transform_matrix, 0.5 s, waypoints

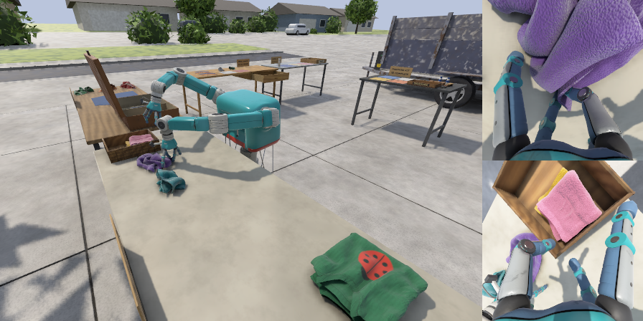R 572 -239 168, 37 1 -93, -93 1 -37, 34, tips 0 -24 123, 92 0 112, 0 23 123, -97 0 108. L 565 28 25, 0 0 -100, 52 -85 0, 0, tips 0 8 124, 76 0 122, 0 -6 127, -75 0 122. Base. Camera 892 1174 640, -50 -72 -49, -82 58 -1
right matrix: -0.010 -0.928 0.372 0.572 -1.000 0.013 0.007 -0.239 -0.011 -0.372 -0.928 0.168; gripper: 0.034; thumb: 0.000 -0.024 0.123; index: 0.092 0.000 0.112; middle: 0.000 0.023 0.123; ring: -0.097 0.000 0.108
left matrix: 0.854 0.520 0.003 0.565 0.520 -0.854 0.001 0.028 0.003 0.001 -1.000 0.025; gripper: 0.000; thumb: 0.000 0.008 0.124; index: 0.076 0.000 0.122; middle: 0.000 -0.006 0.127; ring: -0.075 0.000 0.122
base: 0.000 0.000 0.000

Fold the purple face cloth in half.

right matrix: -0.010 -0.928 0.372 0.572 -1.000 0.013 0.006 -0.239 -0.011 -0.372 -0.928 0.168; thumb: 0.000 -0.023 0.123; index: 0.096 0.000 0.108; middle: 0.000 0.024 0.123
left matrix: 0.776 0.631 -0.003 0.516 0.631 -0.776 0.000 0.068 -0.002 -0.002 -1.000 0.043; thumb: 0.000 -0.012 0.112; middle: 0.000 0.025 0.106; ring: -0.076 0.000 0.121
